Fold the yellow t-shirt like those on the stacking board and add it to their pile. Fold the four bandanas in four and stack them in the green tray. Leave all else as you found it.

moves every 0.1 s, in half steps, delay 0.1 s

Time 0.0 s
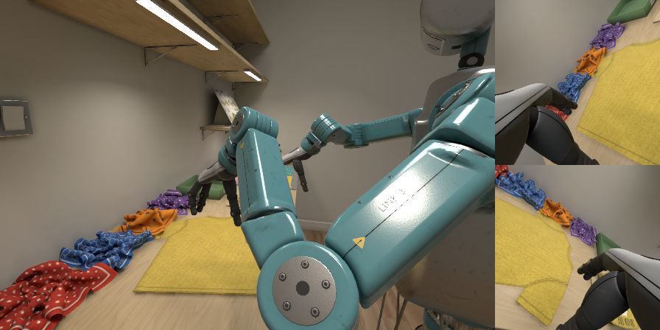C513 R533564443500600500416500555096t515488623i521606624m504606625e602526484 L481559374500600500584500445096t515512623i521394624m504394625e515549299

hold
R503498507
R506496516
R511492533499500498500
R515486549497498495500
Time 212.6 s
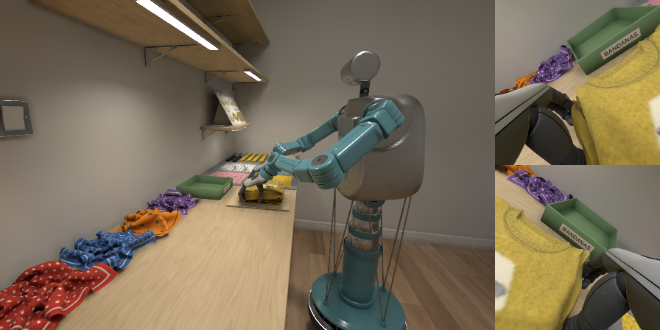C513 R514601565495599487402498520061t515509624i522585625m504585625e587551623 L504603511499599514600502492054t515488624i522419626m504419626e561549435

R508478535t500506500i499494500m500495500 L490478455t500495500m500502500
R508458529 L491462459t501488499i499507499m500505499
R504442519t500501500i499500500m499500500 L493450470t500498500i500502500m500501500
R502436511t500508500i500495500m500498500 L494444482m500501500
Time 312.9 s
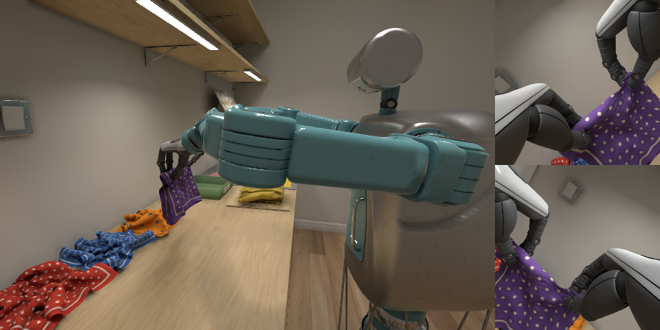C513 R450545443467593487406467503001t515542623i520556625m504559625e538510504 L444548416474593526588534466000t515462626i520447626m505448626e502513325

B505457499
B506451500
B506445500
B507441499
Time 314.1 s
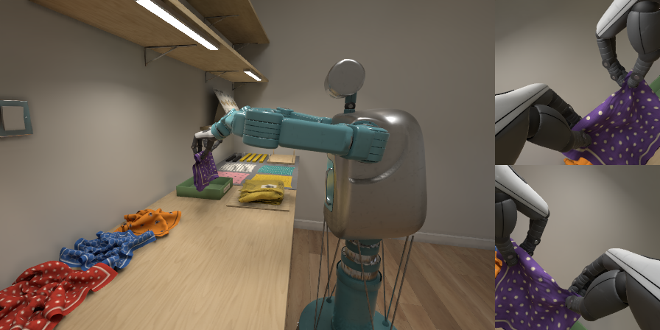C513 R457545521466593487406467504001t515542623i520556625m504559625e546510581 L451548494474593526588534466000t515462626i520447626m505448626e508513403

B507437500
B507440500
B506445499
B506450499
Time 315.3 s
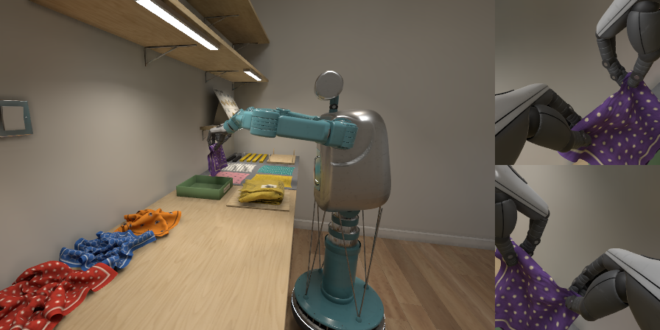C513 R462545577466593487406467504001t515542623i520556625m504559625e551510637 L456548550474593525587534465000t515462626i520447626m505448626e513513459

hold
hold
hold
hold
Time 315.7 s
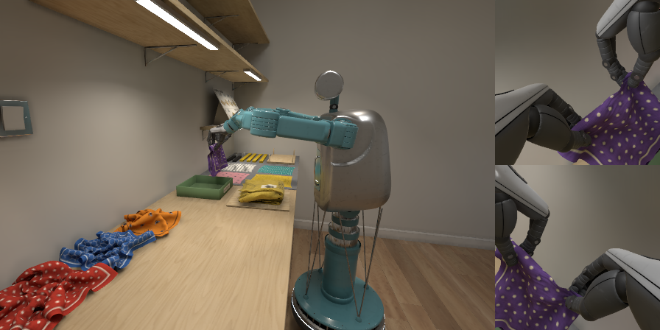C513 R462545577466593487406467504001t515542623i520556625m504559625e551510637 L456548550474593526587534465000t515462626i520447626m505448626e513513459

hold
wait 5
R500502500 L500502500
R498514500e489560504 L500514502e491560502
R498532500e479624503 L498532501e484624508
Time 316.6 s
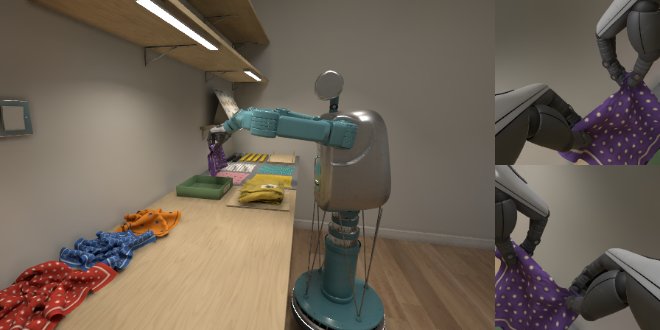C513 R462545577466593487406466504001t515542623i520556625m504559625e551510637 L456548550474593526587534465000t515462626i520447626m505448626e513513459

R495550503500500498500e474656496 L496550501e484656517
R498546501e477648486 L496546499e488648524
R502532500e478630478 L500532498e493630529
R504514499e484600472 L502512499e502600535
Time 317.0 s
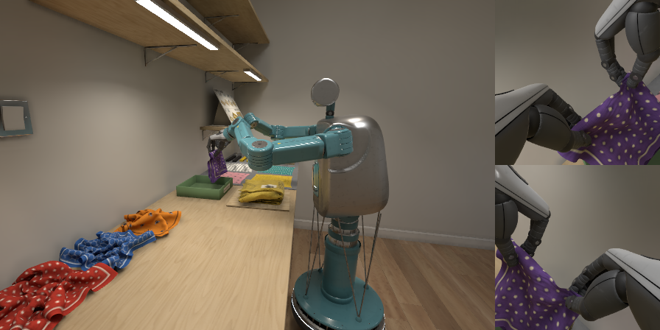C513 R462554577467594487406467504001t515542623i520556625m504559625e547538636 L456557550474593526588534465000t515462626i520447626m505448626e510541462

R502502500e491558475 L502500499e506556528
R502496500 Le505520512
hold
hold
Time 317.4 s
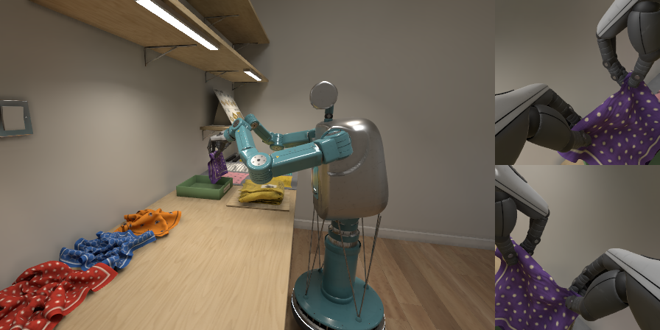C513 R462554577467593487406467504001t515542623i520556625m504559625e544552631 L457557550474593526587534465000t515462626i520447626m505448626e510555467

hold
hold
hold
R498500500500500502500
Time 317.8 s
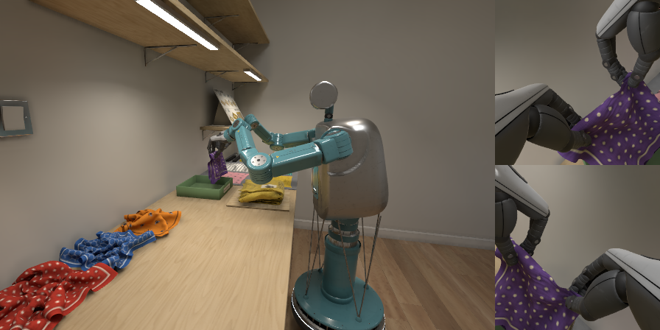C513 R462555577467593487406467504001t515542623i520556625m504559625e545552631 L456558550474593526587534465000t515462626i520447626m505448626e510555467

R494500501 L494500501
R487500501500500502500 L487500501500500502500
R479500501501500504500 L479500501501500504500
R471502501503500507500 L471502501503500507500
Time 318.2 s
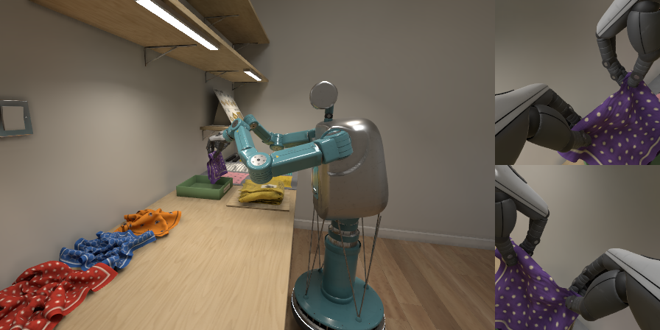C513 R460555577465593487406466504001t515542623i520556625m504559625e544552631 L455558550473593525587535465000t515462626i520447626m505448626e510555467

R463502501502500509500 L462502503503500507500
R456502502502500509500 L456502504502500509500
R454504503502500509500 L453504505502498511500
R453504505502500511500 L453506505502498511500
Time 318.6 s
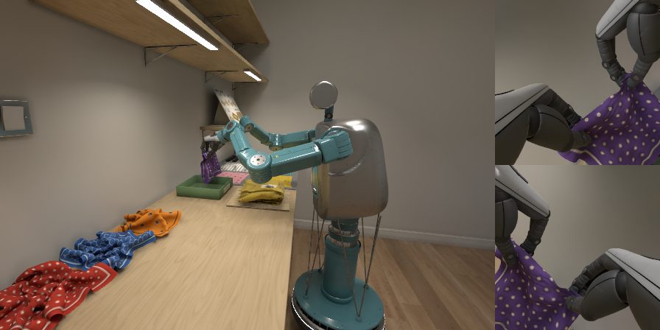C513 R453555578461591488408461503001t515542623i520556625m504559625e543552628 L448558551469591527585539466000t515462626i520447626m505448626e510555469

R453506505502500511500 L455506506502500509500
R455506506502500511500 L455506506502500509500
R455512506504500511500 L455512506502500511500
R457518508503500513500 L459518509501500513500
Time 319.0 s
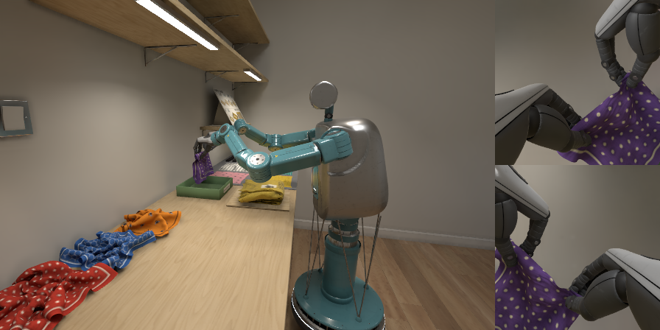C513 R442556579454588490411454503001t515542623i520556625m504559625e541552625 L437559552462588528583546467000t515462626i520447626m505448626e510555472

R463526508501500513500 L463526508504500511500
R466530506502500511500 L466532506504500511500
R468534507502500511500 L468534507502500511500
R465534508502500511500 L467532509502500511500
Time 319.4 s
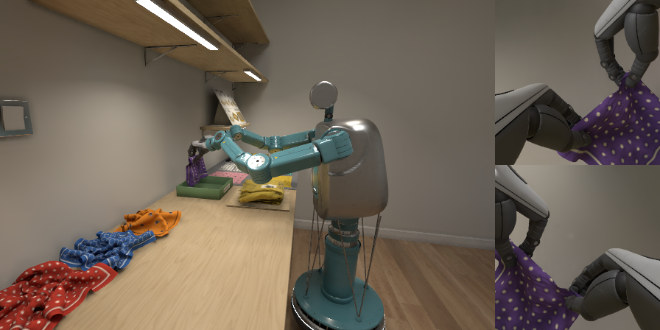C513 R434561580447584491415447502001t515542623i520556625m504559625e540554621 L429565554455585529579553468000t515462626i520447626m505448626e510557475

R463528510502500511500 L463528508502500511500
R461522507502500511500 L461522509504500511500
R459516509502500509500 L457516508504498509500
R457512508502500509500 L456512510502500509500
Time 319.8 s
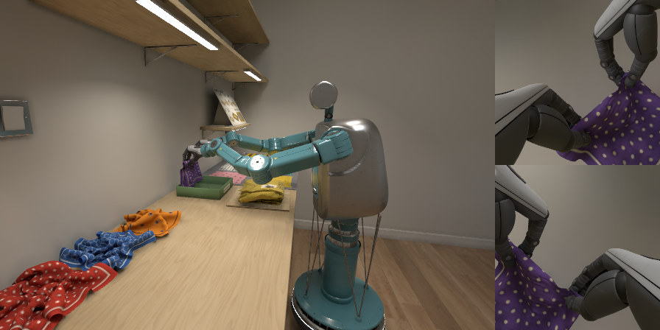C513 R426567582441580492419441501001t515542623i520556625m504559625e539557617 L420570556449581530575559469000t515462626i520447626m505448626e511559479

R461508509502500509500 L459506507500500508500
R467506509503500507500 L466506504501500506500
R476502507501502504500 L476502505501500504500
R483500502 L485502505501500504500
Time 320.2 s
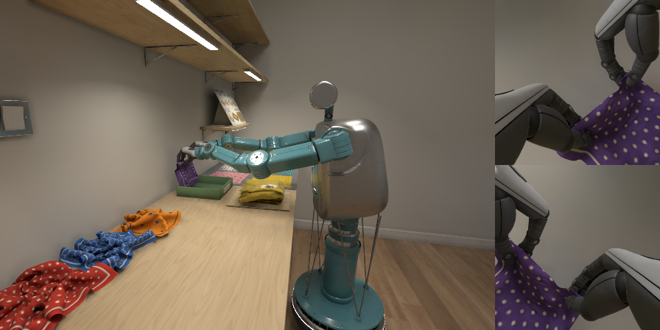C513 R418568584437578493422437500001t515542623i520556625m504559625e536554610 L412572557446578531572562469000t515462626i520447626m505448626e511556487

R494500501500500502500
R502504500 L502504500500498500500
R509510498500500498500 L509508498500498498500
R513512497 L514512495501500496500
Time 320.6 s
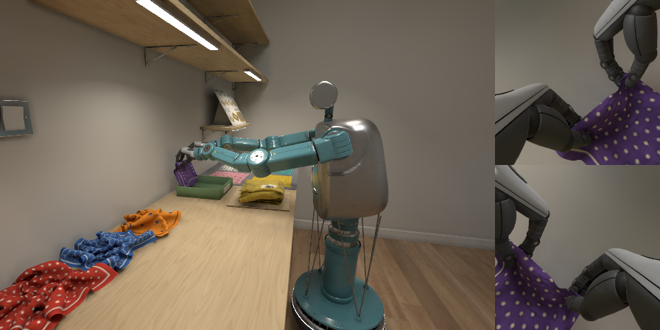C513 R417569584436577493423436500001t515542623i520556625m504559625e535553608 L411572558444577531571563469000t515462626i520447626m505448626e511555489

R517516496499500496500 L518516494499500496500e500512475
R521518497499500496500e511516523 L521518497499500496500
R523518497499500494500 L521518497499500496500
R524518495499500494500 L524518495497502493500
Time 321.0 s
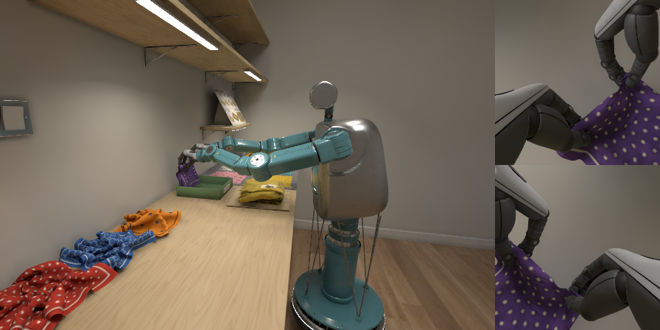C513 R421572583439579493421439501001t515542623i520556625m504559625e537556611 L415575557447579531573561469000t515462626i520447626m505448626e511558485

R522518495497500493500 L524518493498500491500
R522516495497500493500 L524518495498500491500
R524516495498500491500 L522516495500500492500
R524516495498500491500 L522516495497500493500
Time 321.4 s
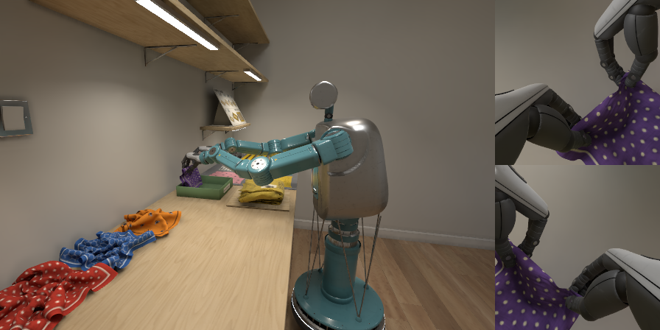C513 R426576582443582492418443501001t515542623i520556625m504559625e539559615 L420579556451582530576557469000t515462626i520447626m505448626e512561481

R520514494499500494500 L519512496499500494500
R517512498499500494500 L517512496499500494500
R513508499 L513508497
R509504498 L508506500499500498500
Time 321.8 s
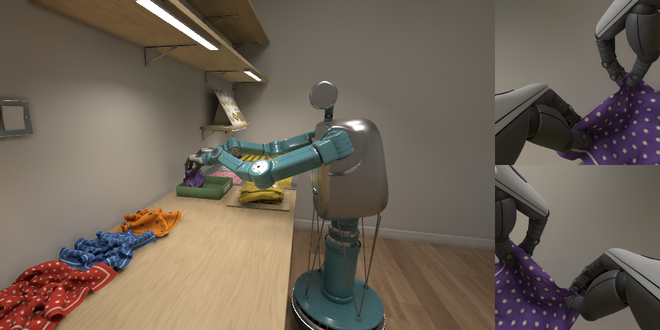C513 R430579581447584491415447502001t515542623i520556625m504559625e541562617 L424582555455584529579553468000t515462626i520447626m505448626e513564478

L504502501
hold
R500500500
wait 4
R502502499499500498500 L502502499500500498500
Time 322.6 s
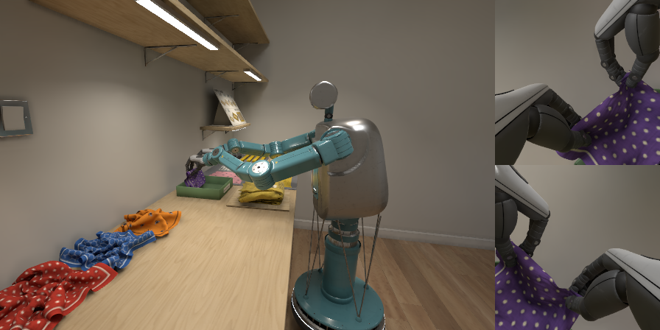C513 R431579581447584491415447502001t515542623i520556625m504559625e542562618 L425582555455585529579552468000t515462626i520447626m505448626e513564478

R507506497499500496500 L507506497
R513510497499500494500 L511510496499500496500
R517514496498500491500 L515512497498500491500
R521518497498500489500 L517516496496500489500
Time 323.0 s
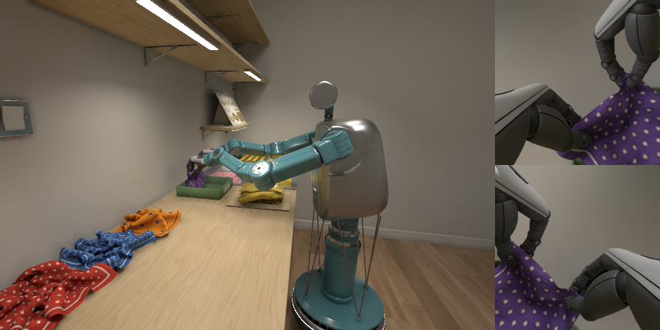C513 R433581581450586491413450502001t515542623i520556625m504559625e542563618 L427584554458586528580550468000t515462626i520447626m505448626e513565477

R524520495498498489500 L522518495496502489500
R526522494496498489500 L524520493498502489500
R526522494497500487500 L524520495498500489500
R526522494497500487500 L522518495497500487500
